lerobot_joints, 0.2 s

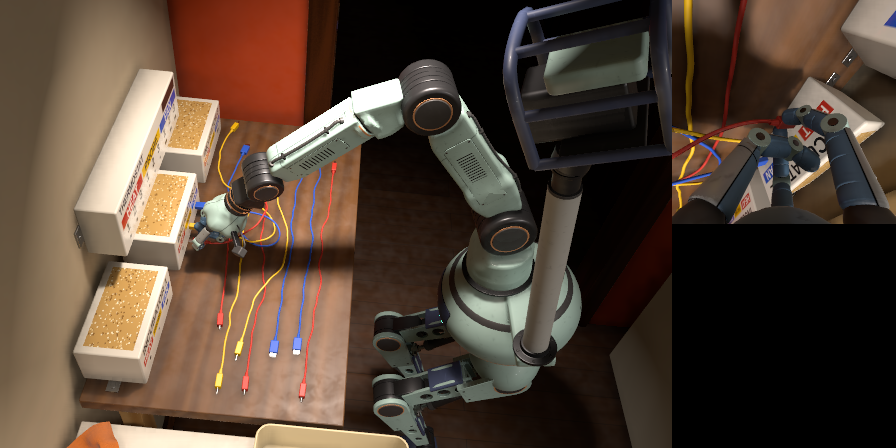R joints -7 18 101 -17 19 23, 601 50 46, 54 -2 -84, 84 -3 54, 17, tips 0 28 103, 11 0 142, -11 1 142. Torso joints 148. Base. Camera 345 938 1129, -2 -67 -74, -100 -5 7
{"j1.pos": -6.5, "j2.pos": 18.0, "j3.pos": 100.5, "j4.pos": -17.3, "j5.pos": 18.6, "j6.pos": 23.0, "grip.pos": 12, "thumb_x.pos": 0.0, "thumb_y.pos": 28.2, "thumb_z.pos": 102.6, "index_x.pos": 10.6, "index_y.pos": -0.1, "index_z.pos": 141.5, "middle_x.pos": -11.2, "middle_y.pos": 1.0, "middle_z.pos": 141.9, "t1.pos": 147.6, "forward.pos": 0.0, "left.pos": 0.0, "turn_left.pos": 0.0}

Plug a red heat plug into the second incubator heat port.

{"j1.pos": -7.7, "j2.pos": 19.3, "j3.pos": 100.9, "j4.pos": -23.2, "j5.pos": 16.2, "j6.pos": 29.7, "grip.pos": 13, "thumb_x.pos": 0.0, "thumb_y.pos": 28.0, "thumb_z.pos": 102.0, "index_x.pos": -12.6, "index_y.pos": -1.2, "index_z.pos": 127.4, "middle_x.pos": 11.7, "middle_y.pos": -1.6, "middle_z.pos": 127.5, "t1.pos": 147.6, "forward.pos": 0.1, "left.pos": 0.0, "turn_left.pos": 0.0}
